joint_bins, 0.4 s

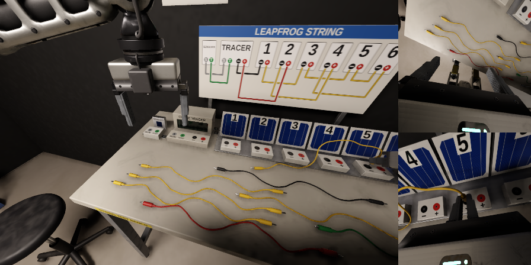R joints -8 59 29 86 60 -59 -4, 451 -623 70, 69 -18 -70, -25 -97 0, 11. L joints 113 30 -85 100 -67 103 -107, 393 93 276, 0 0 -100, 0 -100 0, 110. Torso joints 432. Base. Head 0 37. Camera 127 0 439, 80 0 -60, 0 -100 0

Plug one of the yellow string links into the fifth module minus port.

130 126 121 121 128 132 124 1 128 127 128 127 128 128 128 255 128 128 128 128 128 128
